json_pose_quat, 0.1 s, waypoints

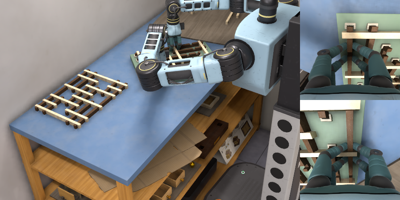R 572 -144 840, 0 0 -100, 78 -63 0, 5, tips 19 -10 130, 19 11 130, -19 12 130, -19 -10 130. L 482 98 840, 1 -1 -100, 78 -62 1, 5, tips 19 10 130, 19 -11 130, -19 -11 130, -19 10 130. Base. Camera -517 1350 1911, 52 -61 -60, -79 -61 -6
{"right": {"position": [0.572, -0.144, 0.840], "rotation": [0.000, -0.902, -0.432, -0.002], "gripper": 0.005, "thumb": [0.019, -0.010, 0.130], "index": [0.019, 0.011, 0.130], "middle": [-0.019, 0.012, 0.130], "ring": [-0.019, -0.010, 0.130]}, "left": {"position": [0.482, 0.098, 0.840], "rotation": [0.006, 0.900, 0.436, 0.004], "gripper": 0.005, "thumb": [0.019, 0.010, 0.130], "index": [0.019, -0.011, 0.130], "middle": [-0.019, -0.011, 0.130], "ring": [-0.019, 0.010, 0.130]}, "base": [0.000, 0.000, 0.000]}

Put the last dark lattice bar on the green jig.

{"right": {"position": [0.569, -0.125, 0.840], "rotation": [0.000, -0.871, -0.491, -0.001], "gripper": 0.000, "thumb": [0.019, 0.010, 0.120], "index": [0.018, -0.021, 0.110], "middle": [-0.019, -0.023, 0.105], "ring": [-0.019, 0.023, 0.107]}, "left": {"position": [0.447, 0.102, 0.840], "rotation": [0.002, 0.868, 0.497, 0.001], "gripper": 0.000, "thumb": [0.019, -0.014, 0.117], "index": [0.019, 0.021, 0.108], "middle": [-0.019, 0.022, 0.108], "ring": [-0.019, -0.022, 0.108]}}
